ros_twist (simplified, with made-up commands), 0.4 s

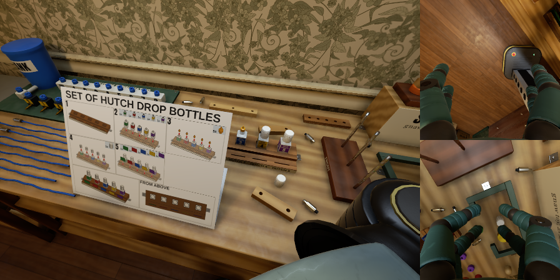R 105 -706 172, 9 5 -99, 41 -91 -1, 24, tips 19 -20 131, 19 20 131, -19 20 131, -19 -20 131. L 328 403 242, 0 0 -100, 0 -100 0, 112, tips 19 66 131, 19 -66 131, -19 -66 131, -19 66 131. Base. Head -30 48. Camera 119 -41 519, 58 -34 -74, -51 -86 0

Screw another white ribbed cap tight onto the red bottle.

right_twist: {linear: {x: -0.091, y: -0.092, z: -0.202}, angular: {x: -0.07, y: 0.12, z: 0.20}}
right_gripper: {position: 0.024}
right_thumb: {thumb_x: 0.000, thumb_y: 0.000, thumb_z: 0.000}
right_index: {index_x: 0.000, index_y: 0.000, index_z: 0.000}
right_middle: {middle_x: 0.000, middle_y: 0.000, middle_z: 0.000}
right_ring: {ring_x: 0.000, ring_y: 0.000, ring_z: 0.000}
left_twist: {linear: {x: 0.000, y: -0.001, z: 0.000}, angular: {x: 0.00, y: 0.00, z: 0.00}}
left_gripper: {position: 0.112}
left_thumb: {thumb_x: 0.000, thumb_y: 0.000, thumb_z: 0.000}
left_index: {index_x: 0.000, index_y: 0.000, index_z: 0.000}
left_middle: {middle_x: 0.000, middle_y: 0.000, middle_z: 0.000}
left_ring: {ring_x: 0.000, ring_y: 0.000, ring_z: 0.000}
cmd_vel: {linear: {x: 0.000, y: 0.000}, angular: {z: 0.000}}
head: {pan: 0.00, tilt: 0.00}
